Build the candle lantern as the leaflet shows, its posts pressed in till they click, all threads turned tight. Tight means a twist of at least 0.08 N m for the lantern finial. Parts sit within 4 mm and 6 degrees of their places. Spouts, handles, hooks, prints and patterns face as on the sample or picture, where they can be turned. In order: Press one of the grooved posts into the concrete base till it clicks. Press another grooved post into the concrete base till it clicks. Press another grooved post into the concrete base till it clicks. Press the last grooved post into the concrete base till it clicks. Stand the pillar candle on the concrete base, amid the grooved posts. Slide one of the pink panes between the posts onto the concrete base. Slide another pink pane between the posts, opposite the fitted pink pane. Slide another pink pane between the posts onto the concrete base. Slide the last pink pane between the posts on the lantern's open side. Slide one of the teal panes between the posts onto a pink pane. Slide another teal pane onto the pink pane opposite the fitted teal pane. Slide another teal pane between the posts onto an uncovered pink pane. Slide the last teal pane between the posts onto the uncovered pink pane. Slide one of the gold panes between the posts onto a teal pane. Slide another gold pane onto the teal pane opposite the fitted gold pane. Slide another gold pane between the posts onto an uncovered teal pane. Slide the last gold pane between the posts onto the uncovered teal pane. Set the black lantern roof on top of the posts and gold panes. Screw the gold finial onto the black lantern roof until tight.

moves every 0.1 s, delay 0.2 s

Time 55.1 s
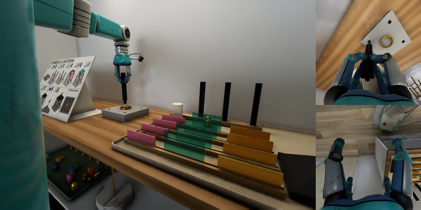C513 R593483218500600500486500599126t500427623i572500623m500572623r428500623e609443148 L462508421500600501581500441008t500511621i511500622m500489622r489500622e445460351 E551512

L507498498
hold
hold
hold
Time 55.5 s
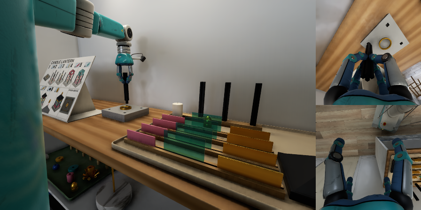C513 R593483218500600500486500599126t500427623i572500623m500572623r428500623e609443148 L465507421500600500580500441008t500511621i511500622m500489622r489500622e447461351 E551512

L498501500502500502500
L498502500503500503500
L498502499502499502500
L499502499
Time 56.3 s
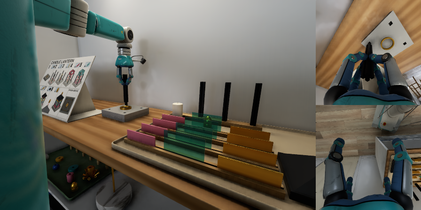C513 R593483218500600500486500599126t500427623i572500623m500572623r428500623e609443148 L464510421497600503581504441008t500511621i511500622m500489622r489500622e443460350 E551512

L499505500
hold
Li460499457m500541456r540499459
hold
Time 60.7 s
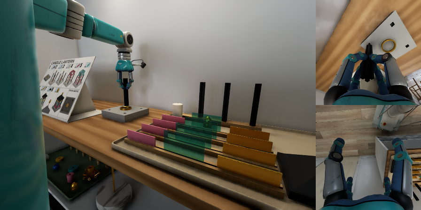C513 R593483218500600500486500599126t500427623i572500623m500572623r428500623e609443149 L464514420498600503581503441008t500511621i511500622m500489622r489500621e440462350 E551512

L499495500
hold
hold
L499497500t500483489i475500482m500526482r525500482
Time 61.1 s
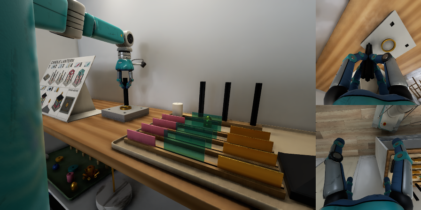C513 R593483218500600499486500599126t500427623i572500623m500572623r428500623e609443148 L464514420498600502581503441008t500511621i511500622m500489622r489500622e441461350 E551512

L499498500t500499500i499500500m500501500r501500500
Lt500501500i501500500m500499500r499500500
L499496500t500502500i502500500m500498500r498500500
L499487500t500503499i503500499m500497499r497500499
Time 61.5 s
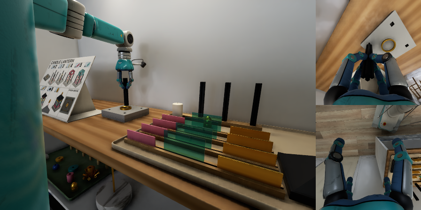C513 R593483218500600500486500599126t500427623i572500623m500572623r428500623e609443148 L464514420498600503581503441011t500512622i512500623m500488623r488500623e441461350 E551512

L500475499t500508500i509500500m500491500r492500500
L500464499t500512500i511500500m500489500r488500500
L501457498t500509501r491500501
L510452494t500504501
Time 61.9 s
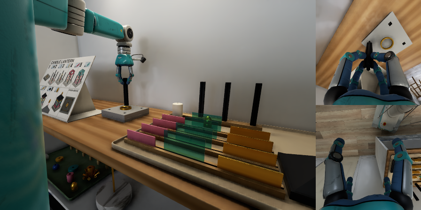C513 R593483218500600500486500599126t500427623i572500623m500572623r428500623e609443148 L464506420498600503581504441022t500519622i518500622m500483623r482500622e442460350 E551512

L521453488499500500500
L537468480
L551486474499499499500e501488496
L556499472
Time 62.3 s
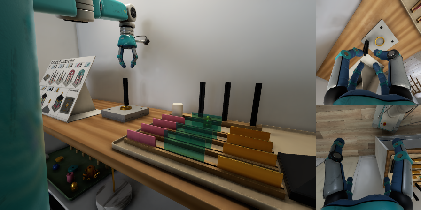C513 R593483218500600500486500599126t500427623i572500623m500572623r428500623e609443148 L471487416498600502581503442036t500525623i525500623m500476623r476500623e449452349 E551512

L556506471
L557510471
L557510471499499499500
L557510470
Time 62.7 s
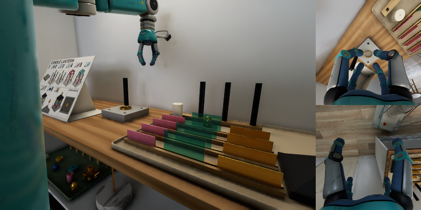C513 R593483218500600500486500599126t500427623i572500623m500572623r428500623e609443148 L496488404498600502581502442036t500525623i525500623m500476623r475500623e450449348 E551512

L556510471
L557510470499499500500
L556509471
L552509473e537501492
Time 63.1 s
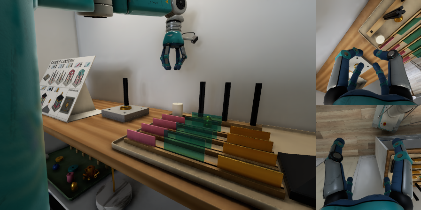C513 R593483218500600500486500599126t500427623i572500623m500572623r428500623e609443148 L521493390499600501582502443036t500525623i525500623m500476623r475500623e461450348 E551512

L545510477500500499500
L529511485
L514513492
L504507497
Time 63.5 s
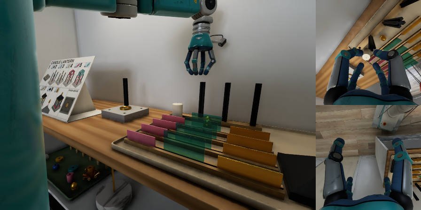C513 R593483218500600500486500599126t500427623i572500623m500572623r428500623e609443148 L542498379499600500582501443036t500525623i525500623m500476623r475500623e478451345 E551512

hold
hold
hold
L499509501t500496500i497500500m500503500r503500500
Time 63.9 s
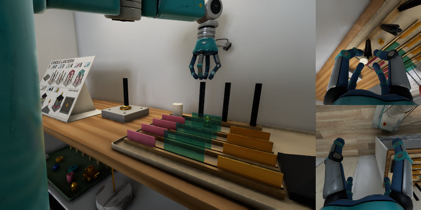C513 R593483218500600500486500599126t500427623i572500623m500572623r428500623e609443148 L545501378499600500583501444036t500525623i525500623m500476623r475500623e481453345 E551512

L500519501t500497499i497500499m500504499r504500499
L500526501t500492497i489500496m500512496r512500495
L499527500t500496500i496500500m500504500r505500500
L499522499m500502501
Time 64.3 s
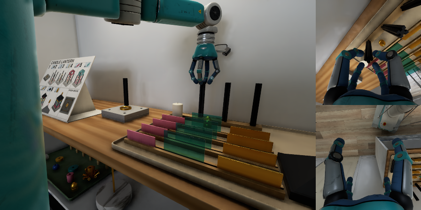C513 R593483218500600500486500599126t500427623i572500623m500572623r428500623e609443148 L545507378499600500583501444030t500522623i523500622m500478622r478500623e480455345 E551512

L499514499t500499502i500500503m500500503r500500503
L499507499t500497501i498500501m500502501r503500501
Lt500496500i496500500m500504500r504500500
L499499500t500495500i495500500m500506500r506500500
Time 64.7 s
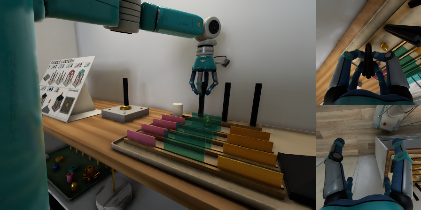C513 R593483218500600500486500599126t500427623i572500623m500572623r428500623e609443148 L545516378499600500583501444023t500518623i519500623m500482623r482500623e480460347 E551512

Lt500495500i495500500m500505500r505500500
Lt500495500i495500500m500505500r505500500
Lt500500499i495500500m500501500r501500500
L500494499t500493496i491500495m500511494r510500494
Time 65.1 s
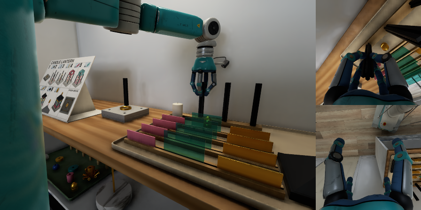C513 R593483218500600500486500599126t500427623i572500623m500572623r428500623e609443148 L545516378499600500583501444013t500513624i514500623m500486624r487500624e480460347 E551512

L500485499t500481488i475500483m500527481r527500481
L498474500t500471478i463500465m500539464r539500463
L495465500t500468472i460500457m500542455r542500454
L485463502i460500458m500541456r541500455
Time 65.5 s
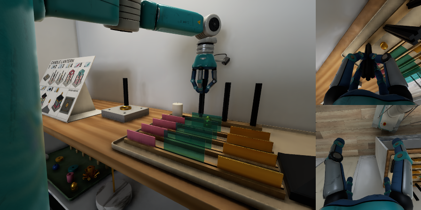C513 R593483218500600500486500599126t500427623i572500623m500572623r428500623e609443148 L545512378499600500583501444009t500511623i512500622m500488623r489500623e480459346 E551512

L468463506t500469473i461500460m500541457
L453472509500501500500r541500456
L443486512
L440496513500501500500
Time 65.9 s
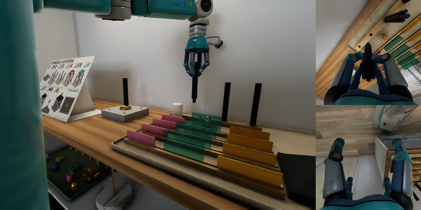C513 R593483218500600500486500599126t500427623i572500623m500572623r428500623e609443148 L535497381499600500583501443008t500511622i511500622m500489622r489500622e474452347 E551512

L440501512
L440503512
L439503512
L439503512499501500500
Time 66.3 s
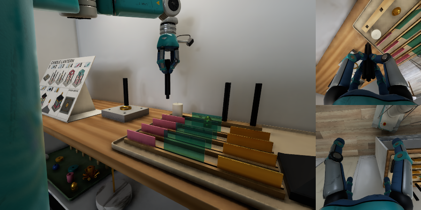C513 R593483218500600500486500599126t500427623i572500623m500572623r428500623e609443148 L512496386500600501582501443008t500511622i511500622m500489622r489500622e450451348 E551512

L440503512
L440503513500501500500
L440503513
L441504512
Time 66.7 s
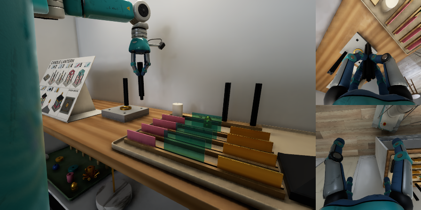C513 R593483218500600500486500599126t500427623i572500623m500572623r428500623e609443148 L482498392500600500581500442008t500511622i511500622m500489622r489500622e431452345 E551512

L443504511
L452504510500501501500
L464506507
L478508504
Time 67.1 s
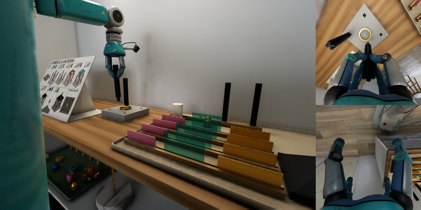C513 R593483218500600500486500599126t500427623i572500623m500572623r428500623e609443148 L457500398500600500581500441008t500511622i511500622m500489622r489500622e417453339 E551512

L491510502
L498511500
L500510499
L500507499
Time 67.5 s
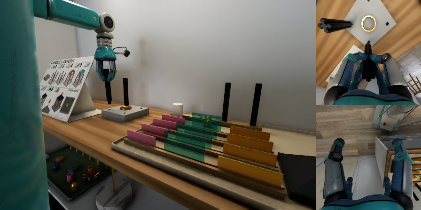C513 R593483218500600500486500599126t500427623i572500623m500572623r428500623e609443148 L449505400499600500580500441008t500511622i511500622m500489622r489500622e414453337 E551512

hold
hold
hold
L500499500
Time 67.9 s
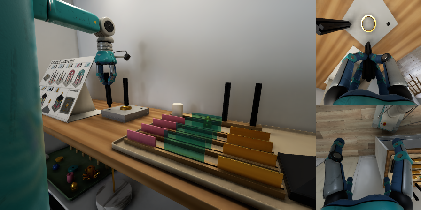C513 R593483218500600500486500599126t500427623i572500623m500572623r428500623e609443148 L449508400499600500580500441008t500511622i511500622m500489622r489500622e413454337 E551512

L500500500499500500500
L500501499498500501500
L500502499
hold
L500501499
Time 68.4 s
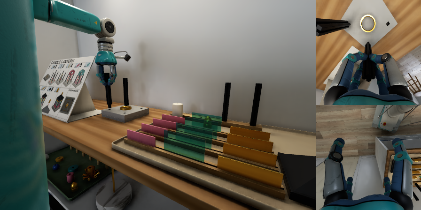C513 R593483218500600500486500599126t500427623i572500623m500572623r428500623e609443148 L450508399498600498580500441008t500511622i511500622m500489622r489500622e414454338 E551512

L500501499
L499501500
L499501500
L499502499
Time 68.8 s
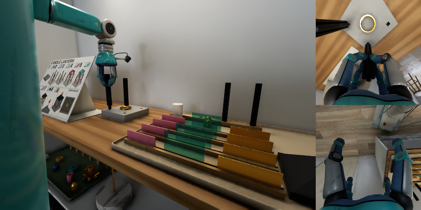C513 R593483218500600500486500599126t500427623i572500623m500572623r428500623e609443148 L450510399498600498580500441008t500511622i511500622m500489622r489500622e414454338 E551512

L500504499
L499505500
hold
Li461500461m499541457
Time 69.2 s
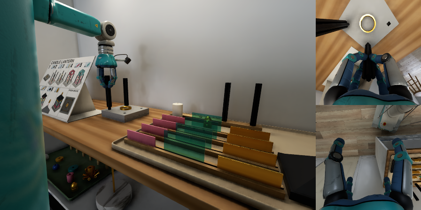C513 R593483218500600500486500599126t500427623i572500623m500572623r428500623e609443148 L450511399498600498580500441008t500511622i511500622m500489622r489500622e414454338 E551512

Lt499469474m499541457
Lt499469474m499541457r541500455
L500500499t499469474m499541457
L500504499t499469473m499541456
L499509500t499469474m499541457
L500512500t499469474m499541457
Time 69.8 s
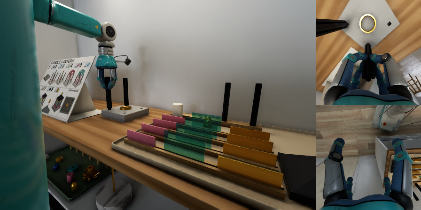C513 R593483218500600500486500599126t500427623i572500623m500572623r428500623e609443148 L450512399498600498580500441008t500511622i511500622m500489622r489500622e414454338 E551512

L500512499t499470474m499541457
L499513500t499470474m498541457
Lt500469473i461500459r541500457
hold
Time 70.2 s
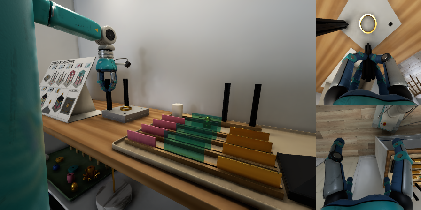C513 R593483218500600500486500599126t500427623i572500623m500572623r428500623e609444149 L450515400499600499581500441008t500510622i511500621m500489622r489500622e414455339 E551512

hold
L500507500
L500503500
L500499500499500501500
L500496500
L500496500
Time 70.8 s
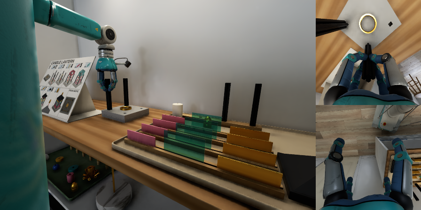C513 R593483218500600500486500599126t500427623i572500623m500572623r428500623e609443149 L450514400499600498581500441008t500510622i511500621m500489622r489500622e414455338 E551512

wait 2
L499498500t500475481i467500472m500535470r535500469
L499499500t500491495i487500493m500514492r514500492
Lt500501500i501500500m500499500r499500500
L500496500t500502500i502500500m500498500r498500500
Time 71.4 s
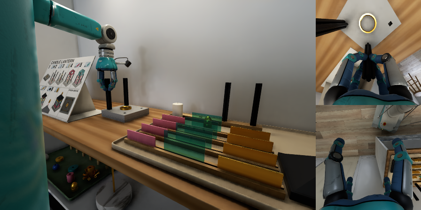C513 R593483218500600500486500599126t500427623i572500623m500572623r428500623e609443148 L450514399498600498580500441008t500511622i511500621m500489622r489500622e414455338 E551512

L500487499t500503500i502500500m500497500r498500500
L499476499t500503499i503500499m500497499r497500499
L499465499t500510500i510500500m500489499r489500499
L501458499i510500501m500490500r490500500
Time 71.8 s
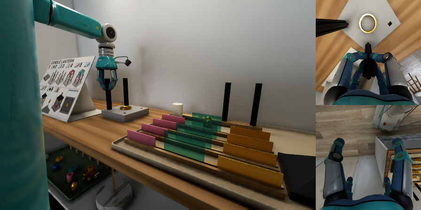C513 R593483218500600500486500599126t500427623i572500623m500572623r428500623e609443148 L450512399498600498580500441015t500514622i514500622m500486623r486500623e414454338 E551512

L510452496t500507501m500492501
L522452493
L538465488500499500500
L553482484t500501500
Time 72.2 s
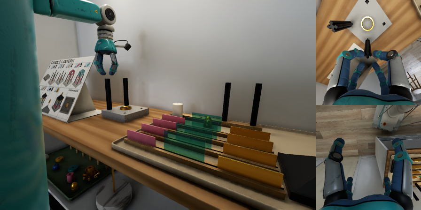C513 R593483218500600500486500599126t500427623i572500623m500572623r428500623e610443148 L452494399498600498580500441033t500523623i523500623m500477622r477500623e416453338 E551512

L560496483i501500500
L562504483500499499500e527496510
L562507483501499499500e530497510
L561507482
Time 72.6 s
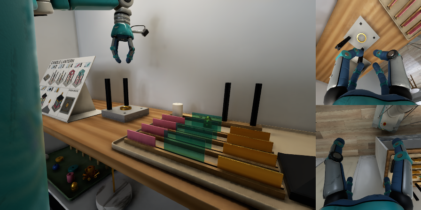C513 R593483218500600500486500599126t500427623i572500623m500572623r428500623e609443148 L473485393498600498581501441035t500524623i524500623m500476623r476500623e426451343 E551512

L561508482
L561507482500499499500
L561507482
L561507482
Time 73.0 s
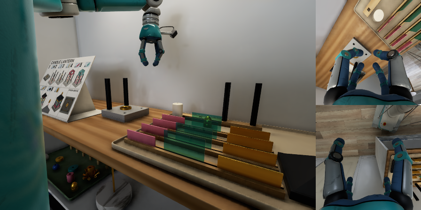C513 R593483218500600500486500599126t500427623i572500623m500572623r428500623e609443148 L500489385498600499581501442035t500525623i525500623m500476623r476500623e441451347 E551512

L561507483
L560506483501499499500
L560506482
L559507482
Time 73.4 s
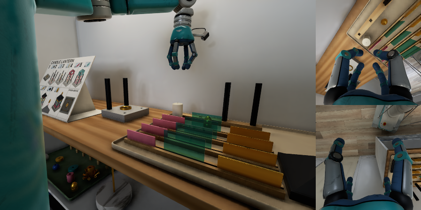C513 R593483218500600500486500599126t500427623i572500623m500572623r428500623e609443148 L527493377499600499582501443035t500525623i525500623m500476623r476500623e462452349 E551512

L556508483
L548508485
L531509490
L514511495
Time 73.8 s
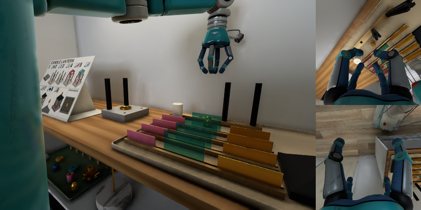C513 R593483218500600500486500599126t500427623i572500623m500572623r428500623e609443148 L553496369499600500583501444035t500525623i525500623m500476623r476500623e487455342 E551512

L504507499500499500500
hold
L500498499
hold
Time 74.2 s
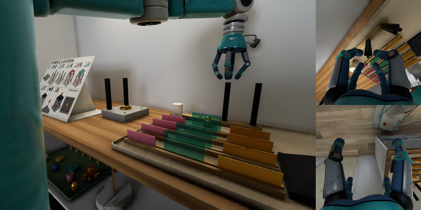C513 R593483218500600500486500599126t500427623i572500623m500572623r428500623e609443148 L562501366499600500583501444035t500525623i525500623m500476623r476500623e497458338 E551512

hold
hold
L499509500
L499519501t500496500i496500500m500504500r504500500
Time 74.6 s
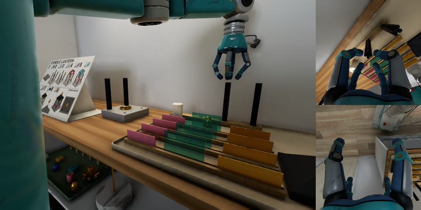C513 R593483218500600500486500599126t500427623i572500623m500572623r428500623e609443148 L562501366499600500583501444035t500525623i525500623m500476623r476500623e497458338 E551512

L499526501i495500500m500505500
L500528500501500499500t500496500r504500500
L500523499t500496500i495500500m500505500r505500500
L499514499500500500500t500496500i495500500m500505500
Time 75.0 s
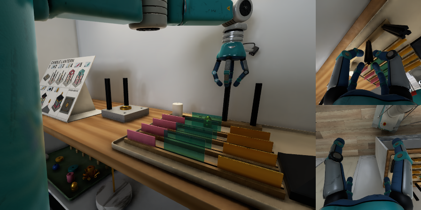C513 R593483218500600500486500599126t500427623i572500623m500572623r428500623e609443148 L562508367499600500583501444030t500522623i522500623m500478623r478500623e496461339 E551512

L499507500t500496500i495500500m500505500r505500500
Lt500496500i495500500m500505500r505500500
Lt500496500i495500500m500505500r505500500
L499498499t500496500i495500500m500505500r505500500
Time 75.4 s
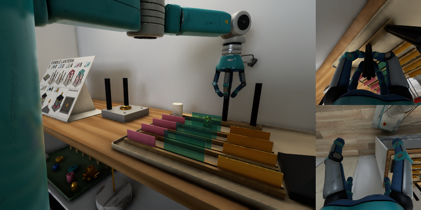C513 R593483218500600500486500599126t500427623i572500623m500572623r428500623e609443148 L562516367499600500583501444020t500517623i517500623m500483623r483500623e495465341 E551512

Lt500496500i495500500m500505500r505500500
L499496499t500496498i493500497m500507497r507500497
L499488499t500485490i476500484m500524484r523500484
L498479499500498500500t500474480i463500467m500537466r536500467
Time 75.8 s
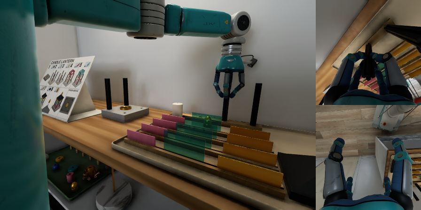C513 R593483218500600500486500599126t500427623i572500623m500572623r428500623e609443148 L562516367500600500583501444013t500514623i513500624m500487624r487500624e495465341 E551512

L493471499500492500500t500469473i459500455m500541454r541500456
L484469499500484500500t500471475m500541455r540500458e484479504
L466476498500478500500i460500457e461480514
L449487497500475500500m500540456e442488521
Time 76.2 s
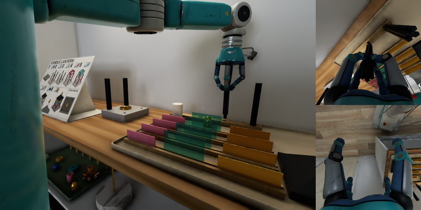C513 R593483218500600500486500599126t500427623i572500623m500572623r428500623e609443148 L561509367499600500586501449008t500511621i511500622m500489623r489500622e494461341 E551512

L438494500500473500500t500472476
L436497503499473500500
L435497506499473500500
L435497509500473500500
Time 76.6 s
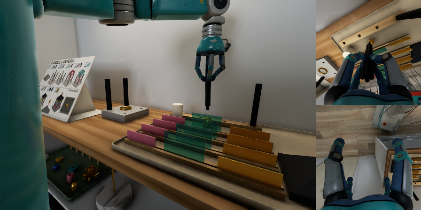C513 R593483218500600500486500599126t500427623i572500623m500572623r428500623e609443148 L541503366499600501599501483008t500511621i511500622m500489622r489500622e472455348 E551512

L434497511500472500500
L435498511499473500500
L435498512499473500500
L436498514500473500500
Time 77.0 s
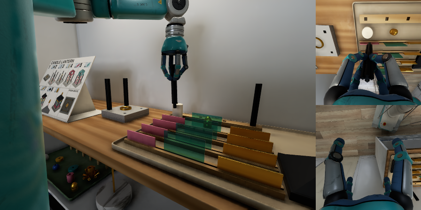C513 R593483218500600500486500599126t500427623i572500623m500572623r428500623e609443148 L513502371500600501597500524008t500511621i511500622m500489622r489500622e444453349 E551512

L438498518500473501500
L442498520499475501500
L453500520499478500500
L466503517500483500500
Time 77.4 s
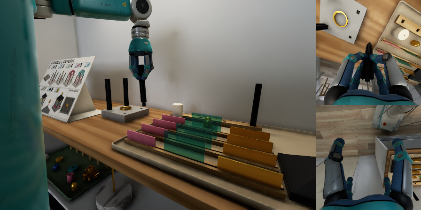C513 R593483218500600500486500599126t500427623i572500623m500572623r428500623e610443148 L485502377500600500579500562008t500511621i511500622m500489622r489500622e422453342 E551512

L482507510500490501500
L494510503500496501500
L500511500
L500510499501500500500
